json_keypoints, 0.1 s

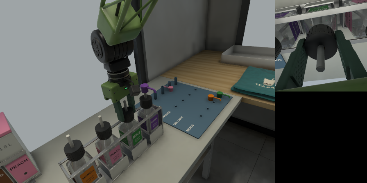R 830 229 166, -1 0 -100, -49 87 0, 45. Base. Camera 392 311 500, 84 -25 -49, -35 -93 -13
{"arm": {"points": [830.5, 229.4, 285.9, 845.4, 200.6, 165.9, 813.8, 257.3, 165.9]}, "base": [0.0, 0.0, 0.000]}

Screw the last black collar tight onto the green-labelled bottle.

{"arm": {"points": [830.4, 228.3, 285.9, 847.4, 194.5, 165.9, 811.6, 261.4, 165.9]}, "base": [0.0, 0.1, 0.000]}
